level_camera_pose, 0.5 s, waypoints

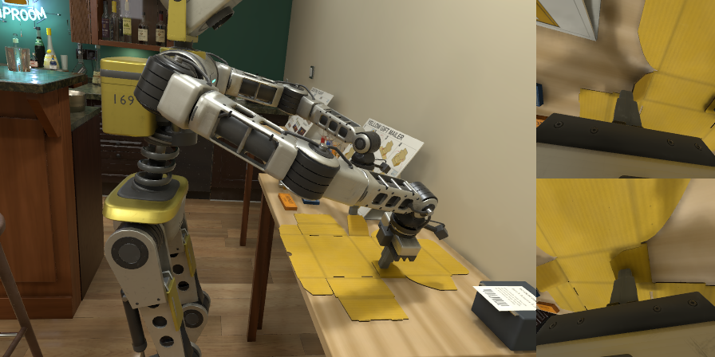R 334 459 816, -5 94 34, 15 34 -93, 0. L 298 420 1035, 0 100 1, 17 1 -99, 0. Base. Camera 480, 3 32 95, 99 -11 0
R584615454495594534515534407000 L574605509500600501517501401000 B500500500

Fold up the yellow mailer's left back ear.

R583616454494594534515534407000 L577604495504598480516480403000
